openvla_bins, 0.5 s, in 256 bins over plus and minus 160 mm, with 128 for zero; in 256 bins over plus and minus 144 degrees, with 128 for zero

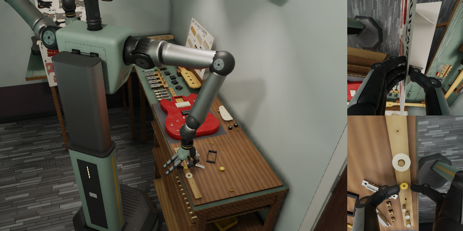R 59 263 1505, -3 81 59, -96 13 -23, 20, tips 0 -20 129, 23 102 129, 0 18 131, -23 103 129. L -615 -477 1867, -5 77 64, -42 -60 68, 0, tips 0 9 144, 23 -6 146, 0 -6 146, -23 -6 146. Base. Camera 1122, 2 -81 -59

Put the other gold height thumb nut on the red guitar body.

128 130 129 128 128 128 40 128 128 128 128 128 128 128 128 128 128 128 128 128 128 128 128 128 128 0 128 128 129 128 128 128 128 128 128 128 128 128 128 128 128
